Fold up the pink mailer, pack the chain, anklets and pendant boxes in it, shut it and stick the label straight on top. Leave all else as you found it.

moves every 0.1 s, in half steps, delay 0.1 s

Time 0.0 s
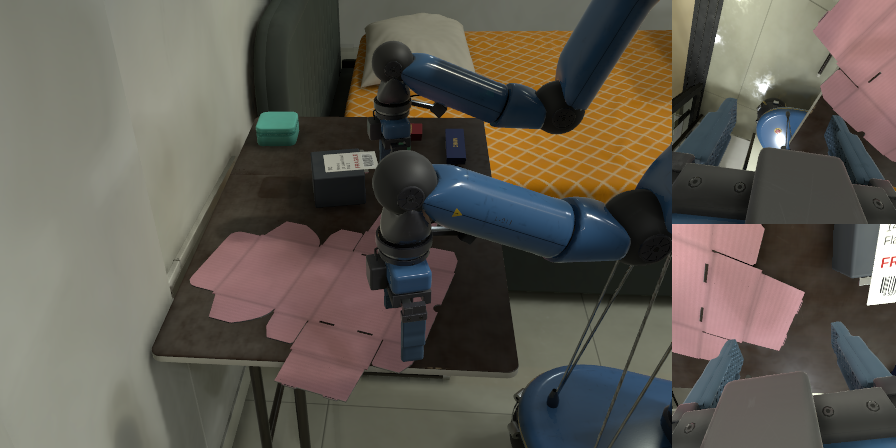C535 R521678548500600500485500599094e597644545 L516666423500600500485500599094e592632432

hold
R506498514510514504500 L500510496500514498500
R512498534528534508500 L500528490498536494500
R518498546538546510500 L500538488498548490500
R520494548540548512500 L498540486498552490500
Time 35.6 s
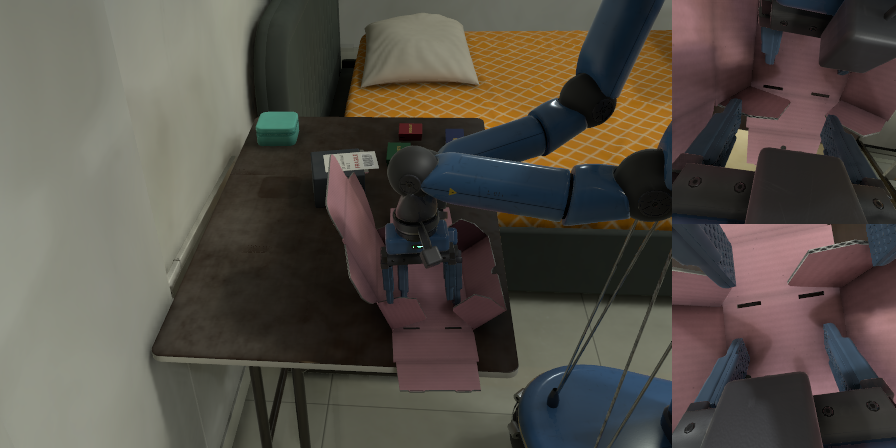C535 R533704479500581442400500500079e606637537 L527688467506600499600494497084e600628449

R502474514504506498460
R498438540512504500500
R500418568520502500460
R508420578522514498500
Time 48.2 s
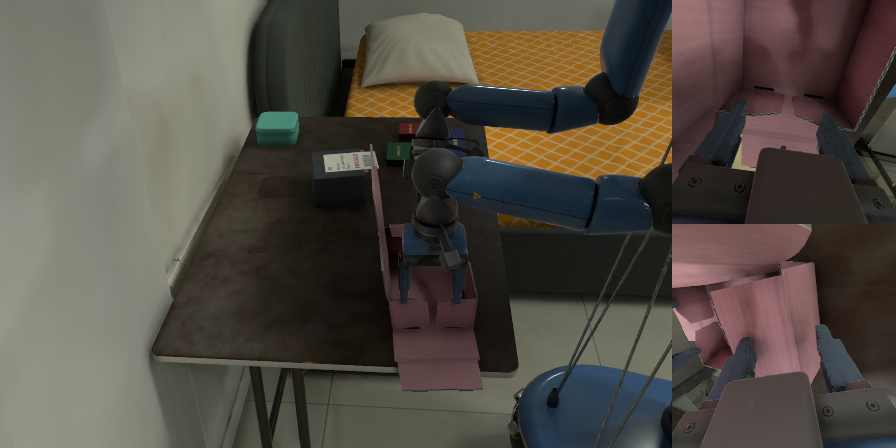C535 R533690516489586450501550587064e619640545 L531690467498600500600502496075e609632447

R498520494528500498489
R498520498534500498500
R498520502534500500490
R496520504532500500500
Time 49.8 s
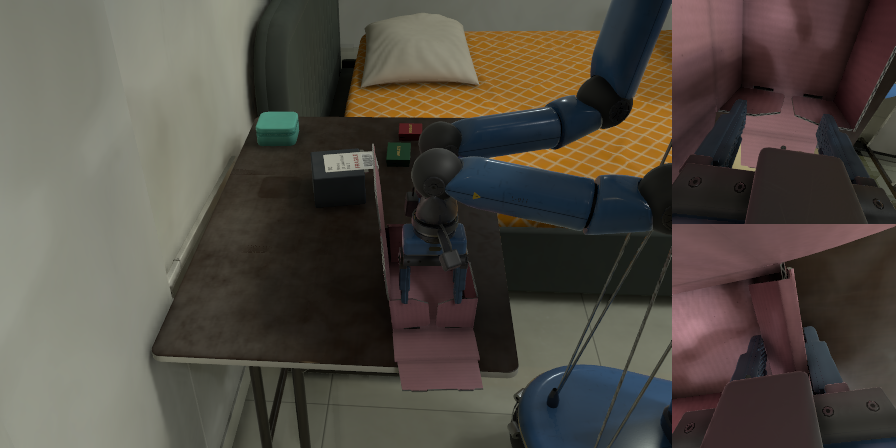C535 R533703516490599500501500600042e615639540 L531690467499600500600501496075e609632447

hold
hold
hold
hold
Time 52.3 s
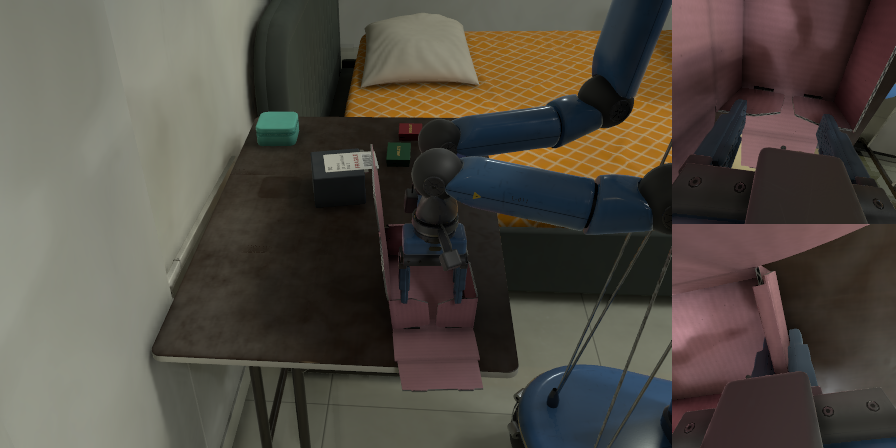C535 R533703519489599500501500600013e616639541 L531690467499600500600501497075e609632447

R498518500
R498520500
R498518500500500498508
hold
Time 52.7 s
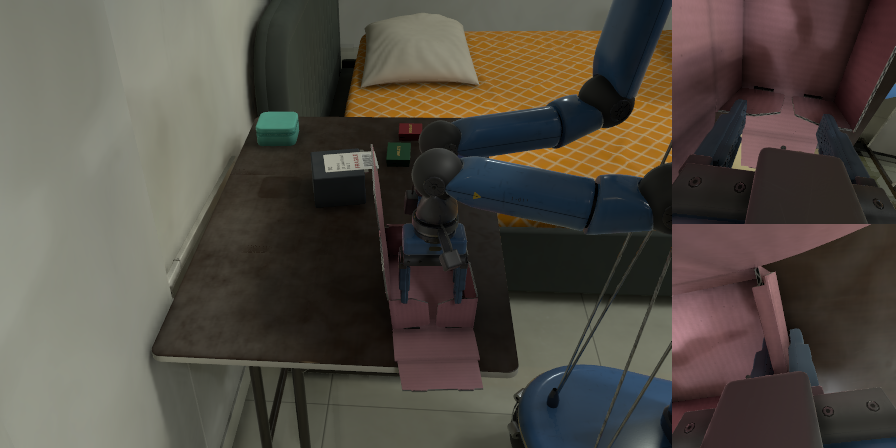C535 R533704519489599500501500600014e616639541 L531690467499600500600501497075e608632447

hold
hold
L508512500500498496507
L506494498500492496460
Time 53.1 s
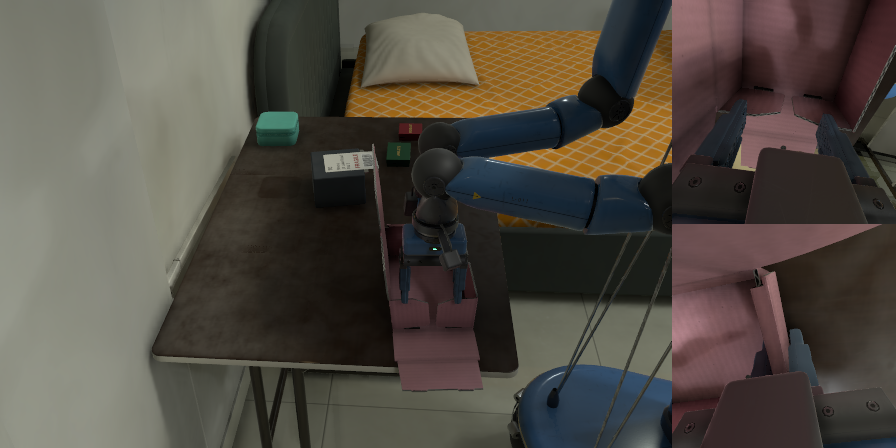C535 R533705519489599500501500600014e615639541 L531690467499600500600501497075e609632447

L502478486500476500460
L500468470500460502460
L500480458502448502460
L498494452502440502460
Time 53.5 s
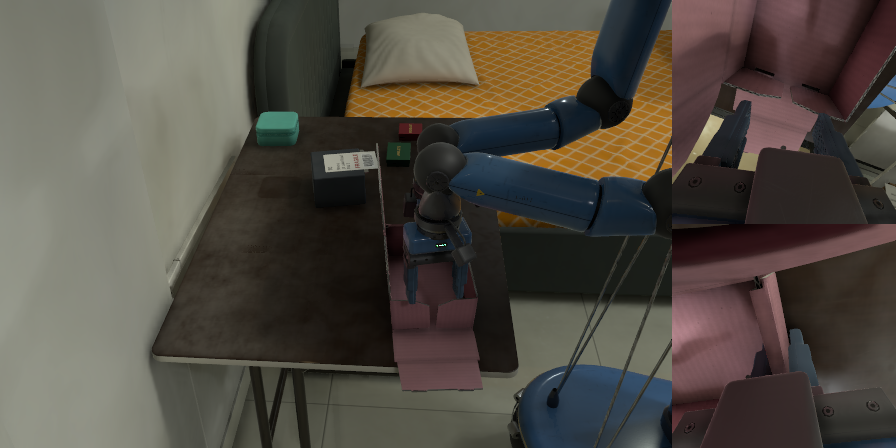C535 R533706519489599500501500600014e616640541 L532685463499600500598501519059e610633446

L498502452502438502460
L500504454502440502460
L500504452500440500500
L498502452500438500500
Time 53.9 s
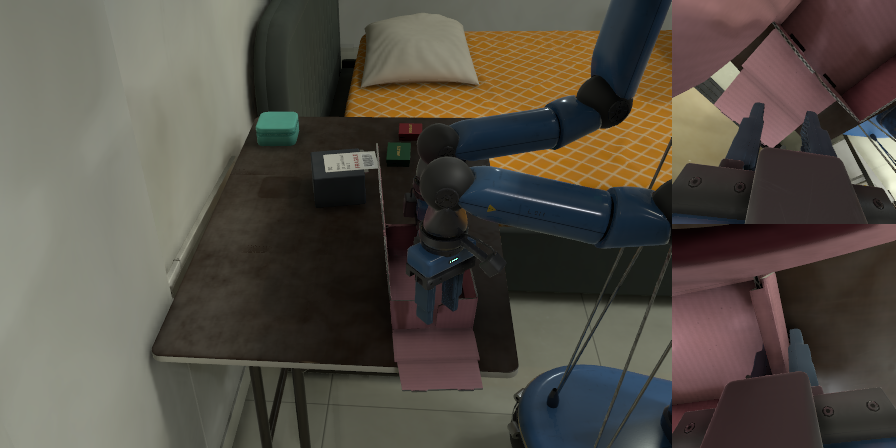C535 R533706519490599500501500600014e616640541 L532686452498600501579501562035e612634442

L498502452502438502500
L500502452502440504500
L500502452500440502500
L500506452500440500500
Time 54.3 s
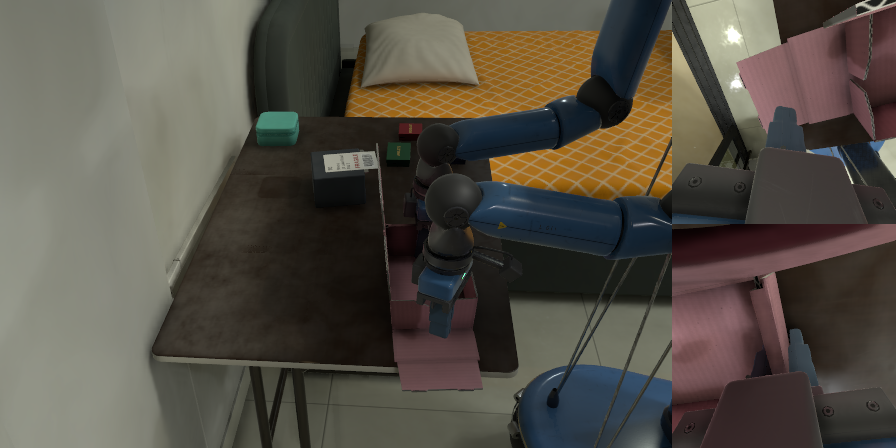C535 R533706519490599500501500600014e615639541 L532686441496600501542501591000e613635439

L498522444502444502500
L500538438502452502500
L500546448500472500500
L500542464498490500500
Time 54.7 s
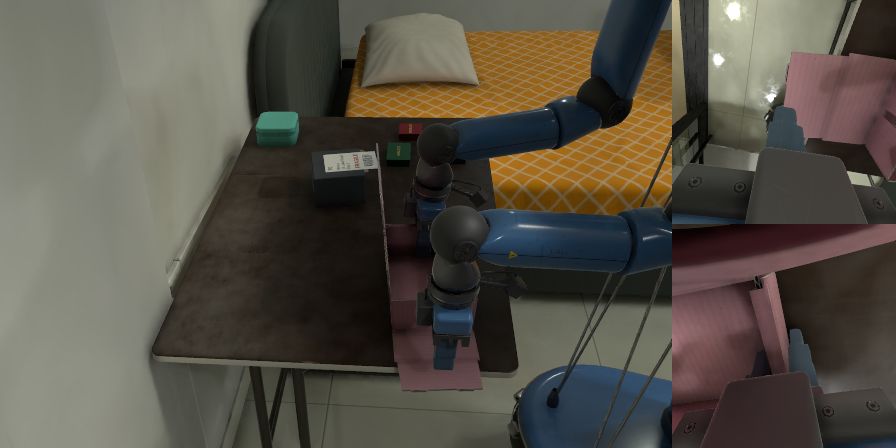C535 R533706519490599500501500600014e615639541 L532692429495600501503500600000e614635436

L500526482
hold
L500500500
hold
hold
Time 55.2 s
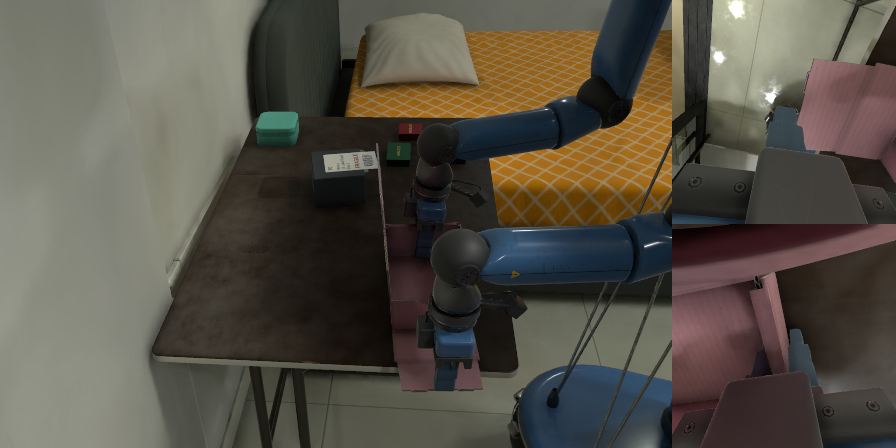C535 R533706519490599500501500600014e615639541 L532696425495600500501500600000e614635434

hold
L500498500
L502496500
hold
L502500502
hold
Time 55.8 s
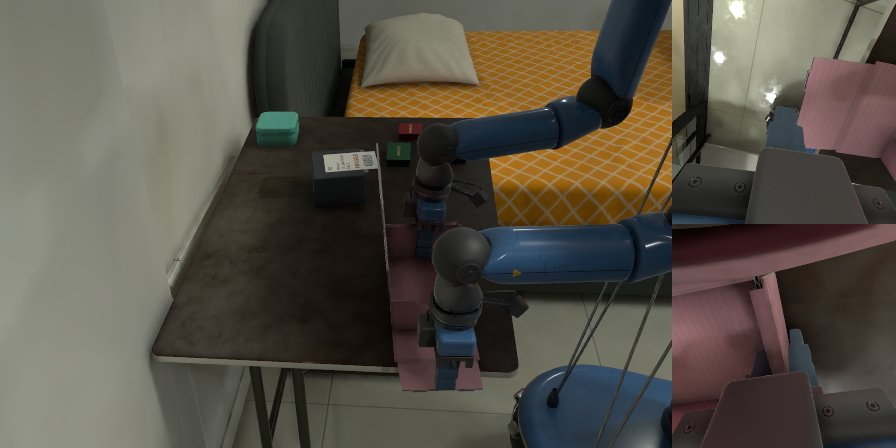C535 R533706519490599500501500600014e615639541 L532696425495600500501500600000e614635434

hold
L496530502
L494556504
L496552504500502500500
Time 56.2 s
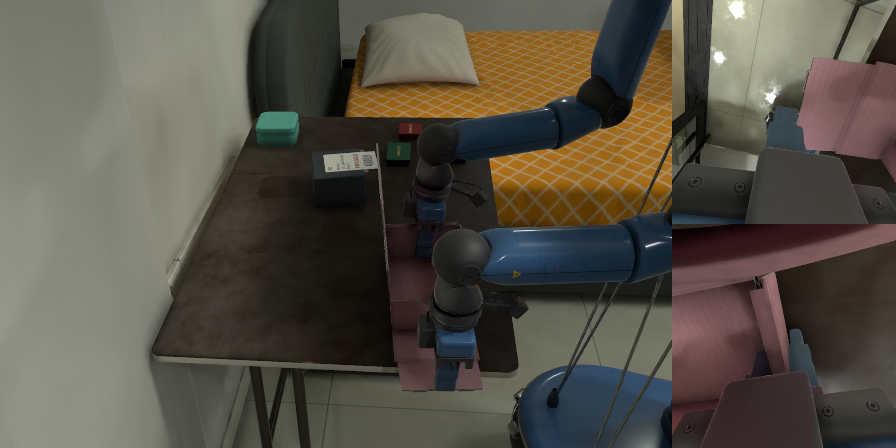C535 R533706519489599500501500600014e615639541 L532698425495600500501500600000e614635434

L498532506
L500514512
L500500516
L500490512
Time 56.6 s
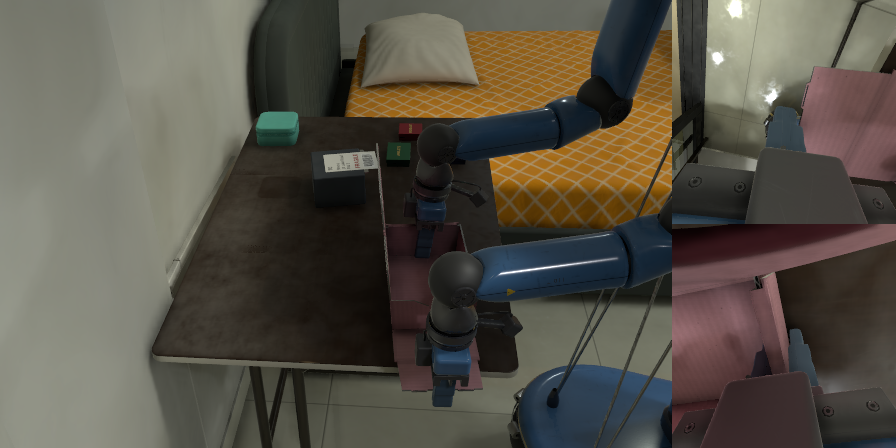C535 R533706519489599500501500600014e615639541 L531706427495600500502500600000e613635435

L500482506
L500480506
L500480508502500500500
L500478512504500500500
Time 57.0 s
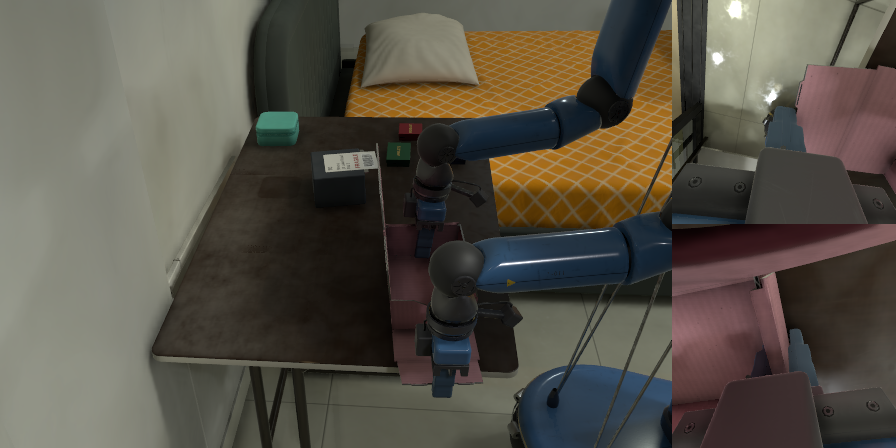C535 R533706519489599500501500600014e615639541 L531703429495600499502501600000e613635435

L500478514508500500500
L500482518514500500500
L500486522518500498512
L500492522526500498500
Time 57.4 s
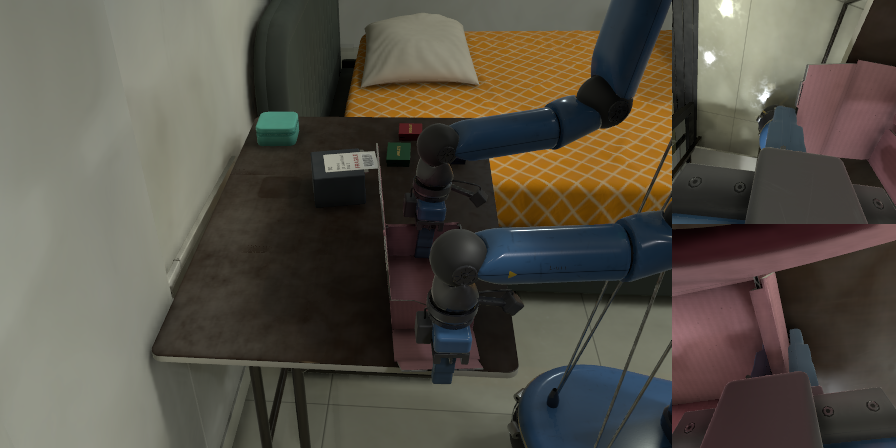C535 R533706519490599500501500600014e615639541 L531698432494600506502495600000e614635435

L500500522534500500526
R500504496500500500500 L502508520536502500500
L500508512534500498520
L500508508532500498500
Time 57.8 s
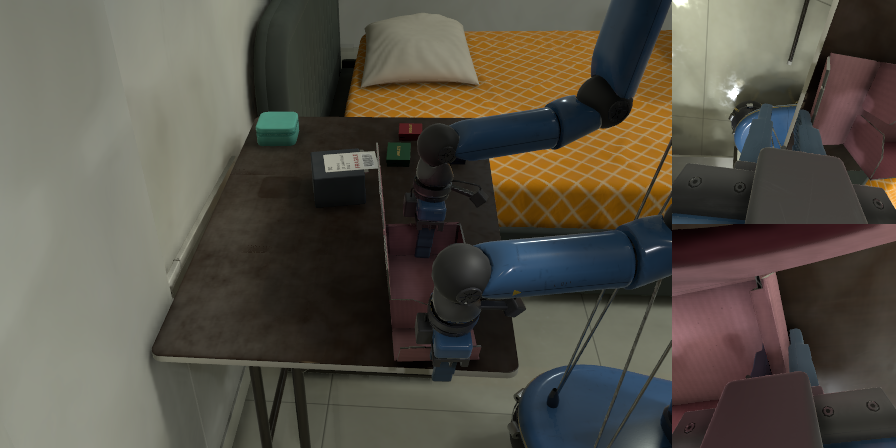C535 R533706520489599500501500600014e615639541 L531697436495596528502472596025e613635433

L500506506530500500515
L500490510522498504500
L500474520512498506511
L500468528506498506500
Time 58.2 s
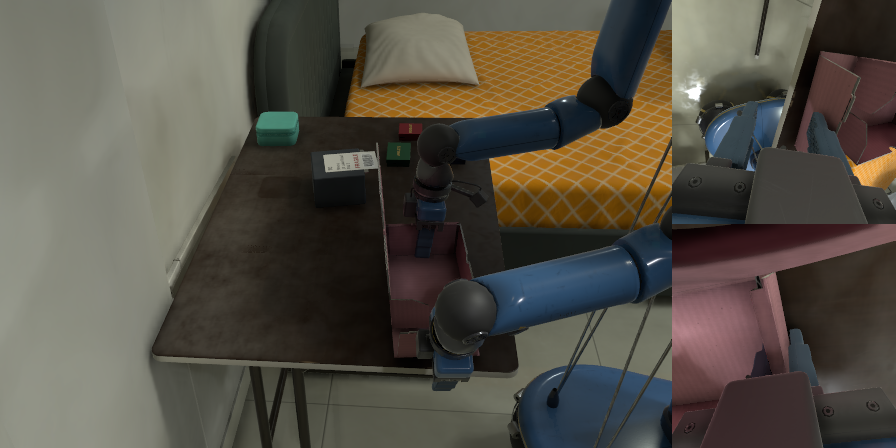C535 R533706520489599500501500600014e616639541 L531697438494588548501452588054e611634429

L502470534502498504500
L500472540500498502500
L500476550
L500482554
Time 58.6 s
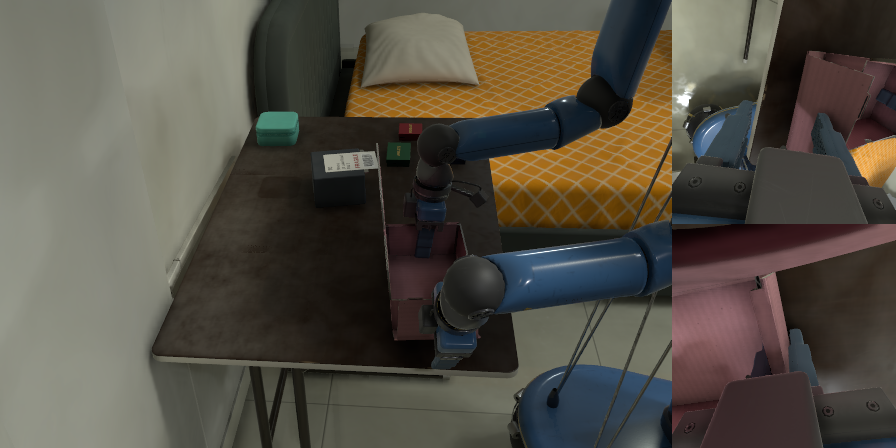C535 R533706519489599500501500600014e615639541 L532690445491586550502450587064e615635432

L500490556
L500498556
L502504556
L502506552
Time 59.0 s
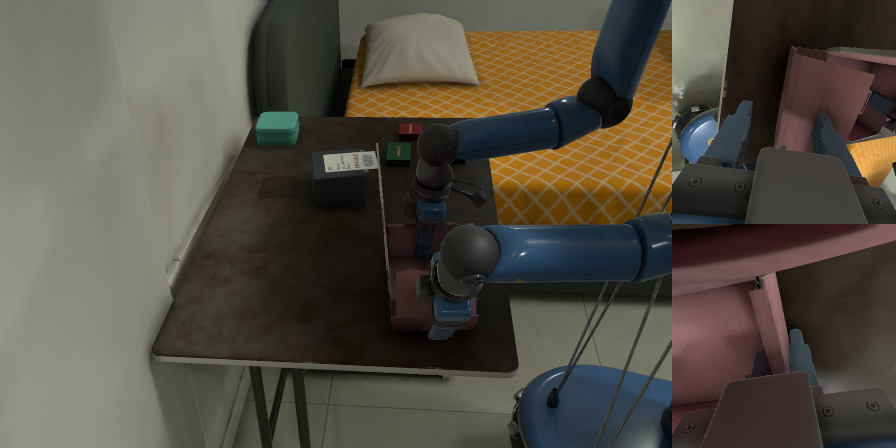C535 R533706519489599500501500600014e615639541 L532688457491586550502450587064e617636435

L500508544
L500508536
L500508528
L500508524
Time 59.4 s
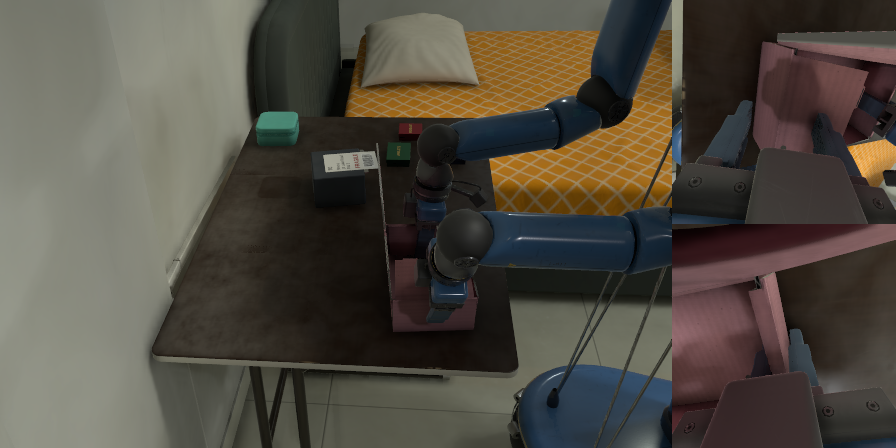C535 R533706519489599500501500600014e615639541 L532689467491586550501450587064e617636438

L500510520498500500492
L500514512484500500500
L500518506470500500489
L498518500466500502500
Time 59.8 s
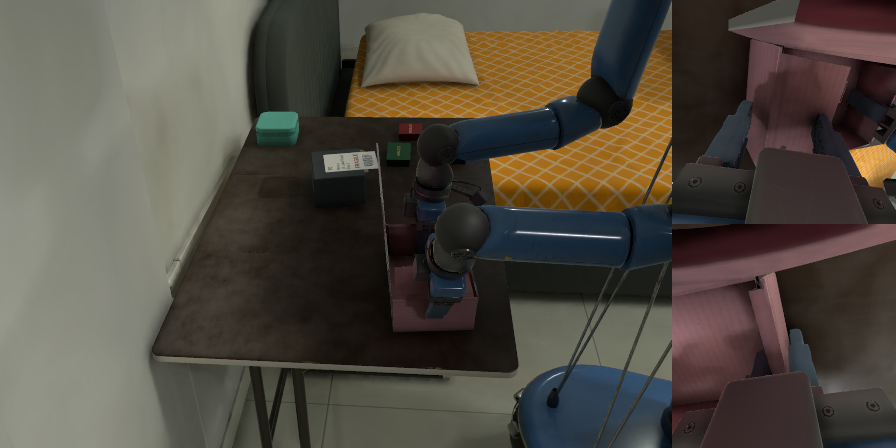C535 R533706519489599500501500600014e615639541 L532691471491589545501454589058e617636440

L498516498468500502491
L498516494468500502500
L498520494468500500497
L500526494472500500500
